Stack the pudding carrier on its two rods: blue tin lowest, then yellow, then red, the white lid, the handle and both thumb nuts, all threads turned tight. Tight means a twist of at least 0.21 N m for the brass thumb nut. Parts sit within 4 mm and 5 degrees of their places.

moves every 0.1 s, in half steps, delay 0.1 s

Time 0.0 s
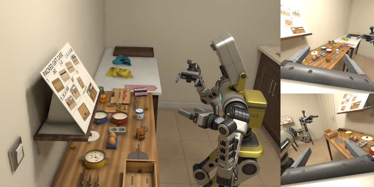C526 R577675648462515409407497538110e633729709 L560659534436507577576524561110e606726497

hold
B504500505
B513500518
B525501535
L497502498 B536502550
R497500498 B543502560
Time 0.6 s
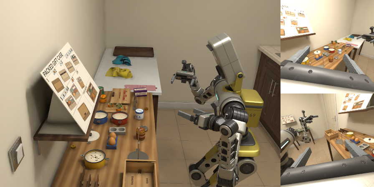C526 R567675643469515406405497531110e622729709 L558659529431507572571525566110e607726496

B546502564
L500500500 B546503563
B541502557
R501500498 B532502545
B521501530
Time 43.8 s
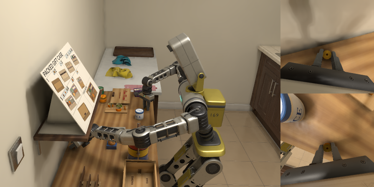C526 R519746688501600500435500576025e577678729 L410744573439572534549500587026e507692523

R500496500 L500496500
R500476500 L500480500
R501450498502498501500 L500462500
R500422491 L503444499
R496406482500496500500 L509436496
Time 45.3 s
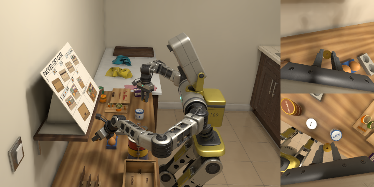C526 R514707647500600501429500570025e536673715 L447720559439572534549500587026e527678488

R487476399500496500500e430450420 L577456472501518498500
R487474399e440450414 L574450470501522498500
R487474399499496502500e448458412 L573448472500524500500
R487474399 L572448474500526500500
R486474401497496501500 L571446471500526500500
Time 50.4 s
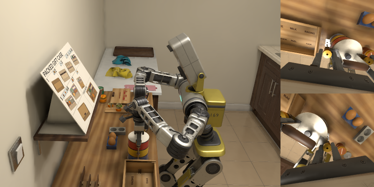C526 R504708570500600500423500564025e509659642 L504708535500600500492500600030e544670477

L500500500500398500500
L500502500500398500500
L500502500500406500500
L500500500500442500500
hold
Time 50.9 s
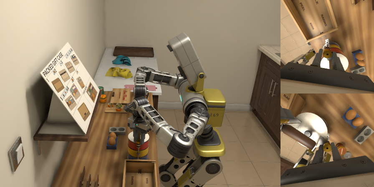C526 R504708570500600500423500564025e509659642 L504708535500600500415500552030e544669477

hold
L498500499500500500500
R500500500
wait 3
R500502500500546500505 L502502501500546500490
R500504500500592500500 L502502501500592500500
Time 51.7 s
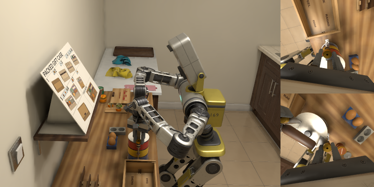C526 R504708570500600500426500567025e509658642 L504708535500600500413500548029e544669477

R500504500500608500500 L502502501501610498500
R500504500500610500500 L502502501500612500500
R500504500500612500500 L502502501500612500500
R500504500500612500500 L502502501500612500500e500500500
R500504500500612500500 L503502499500612500500
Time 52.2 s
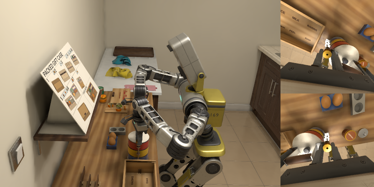C526 R504708570500600500508500600025e510655642 L504708535500600500485500599027e544670477

R500504500500610500500 L503502499500612500500
R500504500500610500500 L503502499498612499500
R500504500499604502500 L503502499498606499500
R500504500500566500500 L501502498501566498500
R500504500500516500510 L501502498501516498510
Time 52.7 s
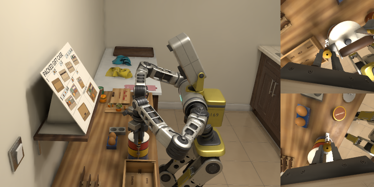C526 R504708570500600500592500540025e512650642 L504708535500600500581500559027e543671477

R500504500500458500505 L501502498498460499504e503490499
R500502500500414500500 L501502498498414499500
R500498500500396500500 L502500501500394500500
R501500498500392500500 L500500500500392500500
R499500497500392500500 L500500500500392500500
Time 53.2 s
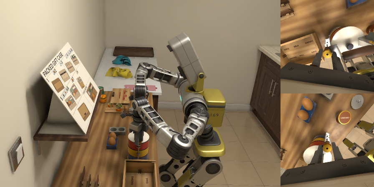C526 R504708570500600500562500578030e511653642 L504708535500600500543500590031e544670477

R500500500500392500500 L500500500500392500500
R500500500500392500500 L500500500500392500500
R501500498500392500500 L500498500500392500500e502490501
R500500500502392501500 L500500500500392500500
R502500501500398500500 L500500500500400500500
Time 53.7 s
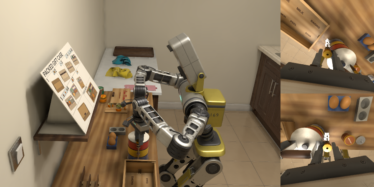C526 R504708570500600500456500590030e509658642 L504708535500600500437500578031e544669477

R500500500500436500500 L500500500500438500500
R500500500500486500490 L499500502500484500489
R500500500500542500500 L499500502500542500500
R500500500500586500500 L500500500500588500500
R500500500500606500500 L500500500500606500500
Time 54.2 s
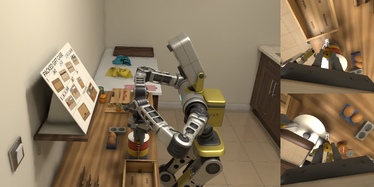C526 R504708570500600500436500577027e509658642 L504708535500600500420500561025e544669477

R500500500500608500500 L500500500500608500500e499496502
R500500500499608502493 L500500500500608500500
R500500500499608502504 L500500500500608500500
R500500500500608500500 L500500500500608500500
R500500500500608500500 L500500500500608500500
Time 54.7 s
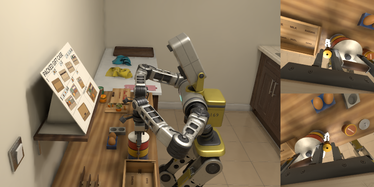C526 R504708570500600500540500592027e510653642 L504708535500600500519500598025e544670477

R500500500500608500500 L500500500500608500500
R500500500500602500500 L500500500500600500500
R500500500499564502500 L500500500500564500500
R500500500499514502510 L500500500500516500510
R500500500500458500504 L500500500500458500505e502490501
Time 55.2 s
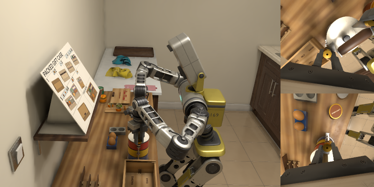C526 R504708570500600500593500536027e512650642 L504708535500600500583500556030e543671477

R500500500500414500500 L500500500500414500500
R500500500500396500500 L500500500500394500500
R500500500500392500500 L500500500500392500500
R499500502500392500500 L500500500500392500500
R500500500500392500500 L500500500500392500500
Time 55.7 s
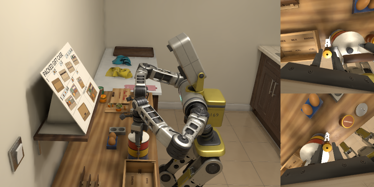C526 R504708570500600500536500593031e510655642 L504708535500600500514500599030e544670477

R500500500500392500500 L500500500500392500500
R501500498500392500500 L500500500500392500500e502492501
R500500500500392500500 L500500500500392500500
R500500500500398500500 L500500500500398500500
R500502500500436500500 L500500500500436500500
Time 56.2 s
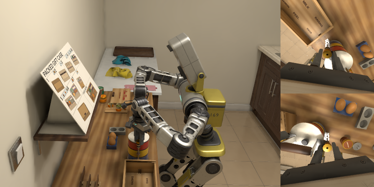C526 R504708570500600500447500585031e509658642 L504708535500600500430500571030e544669477

R500500500
hold
hold
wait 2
L499500502
hold
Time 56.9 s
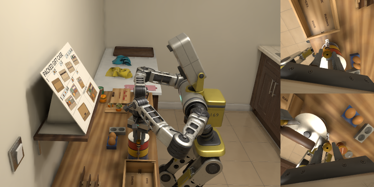C526 R504708570500600500426500567031e509659642 L504708535500600500413500549030e544669477

hold
L498502499
hold
L500500500
R500500500500524500489 L500500500500524500490
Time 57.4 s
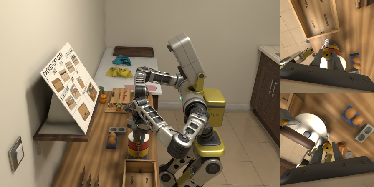C526 R504708570500600500426500567031e509659642 L504708535500600500413500549030e544669477

R500500500500568500500 L500500500500568500500
R500500500500600500500 L500500500500600500500e499498502
R500500500500610500500 L500500500500610500500
R500500500500610500500 L500500500500610500493
R500500500500610500500 L500500500500612500504
